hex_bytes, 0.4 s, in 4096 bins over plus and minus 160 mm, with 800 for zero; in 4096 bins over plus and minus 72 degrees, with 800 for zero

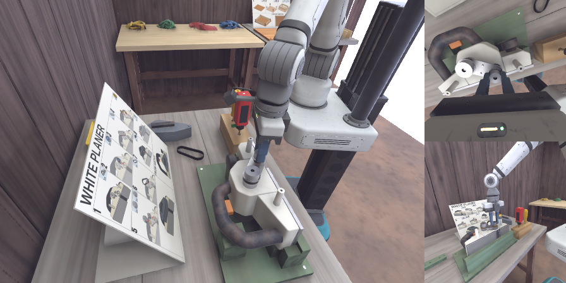R 134 372 420, 0 100 0, 4 0 100, 25. Base. Camera 537, 3 63 78, 100 -4 0

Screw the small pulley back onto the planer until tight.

7FA8038068077FECEFDDD800800800
